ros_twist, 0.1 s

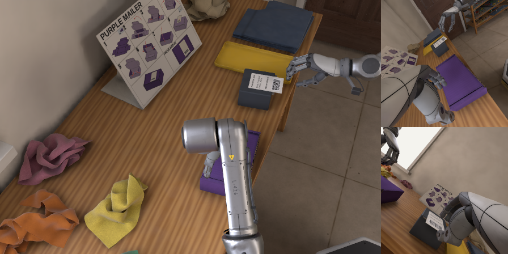R 555 -337 894, 63 13 -77, 75 15 64, 32, tips 15 27 134, 24 75 135, 6 75 135, -11 75 131. L 658 108 917, -2 12 -99, -18 98 12, 65, tips 12 -10 134, 25 -91 136, 6 -92 135, -11 -92 132. Base. Camera 427 696 1832, 29 -57 -77, -90 -44 -1

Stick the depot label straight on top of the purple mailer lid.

right_twist: {linear: {x: 0.071, y: 0.003, z: -0.070}, angular: {x: 0.00, y: 0.00, z: 0.00}}
right_gripper: {position: 0.032}
right_thumb: {thumb_x: 0.000, thumb_y: 0.000, thumb_z: 0.000}
right_index: {index_x: 0.000, index_y: 0.000, index_z: 0.000}
right_middle: {middle_x: 0.000, middle_y: 0.000, middle_z: 0.000}
right_ring: {ring_x: 0.000, ring_y: 0.000, ring_z: 0.000}
left_twist: {linear: {x: 0.000, y: 0.000, z: 0.000}, angular: {x: 0.00, y: 0.00, z: 0.00}}
left_gripper: {position: 0.065}
left_thumb: {thumb_x: 0.000, thumb_y: 0.000, thumb_z: 0.000}
left_index: {index_x: 0.000, index_y: 0.000, index_z: 0.000}
left_middle: {middle_x: 0.000, middle_y: 0.000, middle_z: 0.000}
left_ring: {ring_x: 0.000, ring_y: 0.000, ring_z: 0.000}
cmd_vel: {linear: {x: 0.000, y: 0.000}, angular: {z: 0.00}}
